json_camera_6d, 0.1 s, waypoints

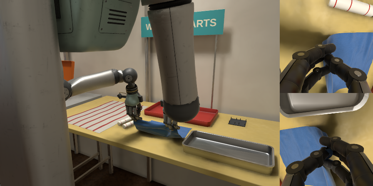R 163 160 972, 13 91 38, -55 39 -74, 0, tips 0 -3 144, 23 -2 144, 0 13 148, -23 -2 144. L -17 128 1063, 14 90 40, 55 -41 73, 0, tips 0 5 145, 23 6 143, 0 -11 149, -23 4 143. Base. Camera 1281, -2 -97 -24
{"right": {"position": [0.163, 0.160, 0.972], "rotation": [0.828, 0.114, -0.549, -0.546, 0.388, -0.743], "gripper": 0.000, "thumb": [0.000, -0.003, 0.144], "index": [0.023, -0.002, 0.144], "middle": [0.000, 0.013, 0.148], "ring": [-0.023, -0.002, 0.144]}, "left": {"position": [-0.017, 0.128, 1.063], "rotation": [-0.821, -0.122, 0.557, 0.553, -0.409, 0.726], "gripper": 0.000, "thumb": [0.000, 0.005, 0.145], "index": [0.023, 0.006, 0.143], "middle": [0.000, -0.011, 0.149], "ring": [-0.023, 0.004, 0.143]}, "base": [0.000, 0.000, 0.000]}

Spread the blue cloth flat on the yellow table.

{"right": {"position": [0.155, 0.173, 0.964], "rotation": [0.828, 0.114, -0.549, -0.550, 0.355, -0.756], "gripper": 0.000, "thumb": [0.000, 0.007, 0.138], "index": [0.023, -0.003, 0.144], "middle": [0.000, 0.002, 0.144], "ring": [-0.023, -0.002, 0.144]}, "left": {"position": [-0.026, 0.146, 1.054], "rotation": [-0.821, -0.119, 0.558, 0.560, -0.357, 0.748], "gripper": 0.001, "thumb": [0.000, -0.008, 0.138], "index": [0.023, 0.007, 0.143], "middle": [0.000, 0.003, 0.143], "ring": [-0.023, 0.004, 0.143]}, "base": [0.000, 0.000, 0.000]}
